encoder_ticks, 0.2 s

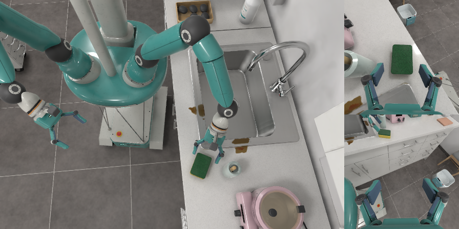R joints -19 7 118 32 31 94, 453 -5 1125, 35 67 -65, 93 -31 18, 96. L joints 45 14 107 43 36 79, 469 470 977, 62 -21 -76, -33 -95 0, 84. Torso joints 536. Camera 646 341 1920, -35 -2 -94, -7 100 1
1828,2125,3386,2413,2397,3123,96,2566,2204,3261,2532,2461,2944,84,536

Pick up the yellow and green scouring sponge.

1828,2125,3387,2413,2397,3123,96,2566,2204,3261,2532,2461,2944,84,536
